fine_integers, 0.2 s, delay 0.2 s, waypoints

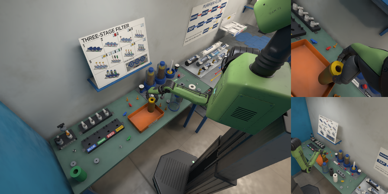R 450 -214 137, 0 0 -100, 98 -18 0, 44, tips 15 17 124, 24 76 125, 7 77 125, -10 40 62. Base. Camera 239 464 1010, 23 -60 -77, -91 -40 3
45020,-21389,13732,24081,20164,89,4448,1494,1732,12416,2373,7649,12504,653,7711,12485,-1010,4016,6176,0,0,0

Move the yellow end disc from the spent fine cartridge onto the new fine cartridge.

45017,-21386,13739,23999,20299,88,2993,1606,3425,12125,2272,6739,12371,643,6784,12254,-1010,4064,5916,0,0,0
